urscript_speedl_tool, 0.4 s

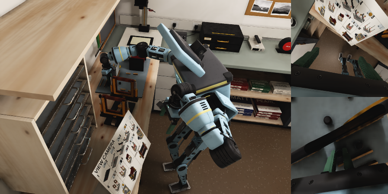R -258 1147 1439, 16 98 -7, -39 0 -92, 18. L 125 822 708, -25 97 -5, -21 0 98, 110. Base. Camera 1175, 2 68 73, 100 -3 0

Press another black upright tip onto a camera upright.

speedl(in_tool([0.005, 0.000, -0.035, 0.00, 0.00, 0.00]), a=5) # right
rq_move(255) # right
speedl(in_tool([0.000, 0.000, 0.000, 0.00, 0.00, 0.00]), a=5) # left
rq_move(0) # left
set_base([0.000, 0.000, 0.000])
